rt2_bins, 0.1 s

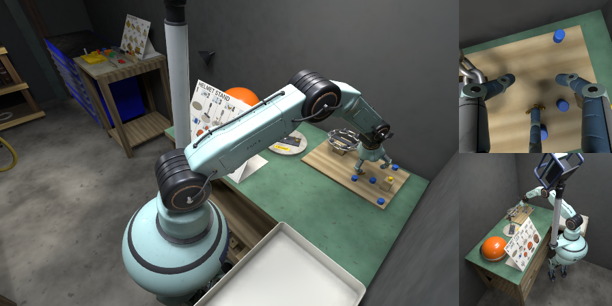R 646 365 55, 38 26 -89, 9 -96 -25, 76, tips 0 -46 147, 39 23 146, -40 23 146. Base. Camera 144 -386 738, -7 75 -66, 100 9 -1

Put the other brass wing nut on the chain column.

0 127 128 129 128 128 128 114 128 131 127 126 127 127 131 126 128 128 128 128
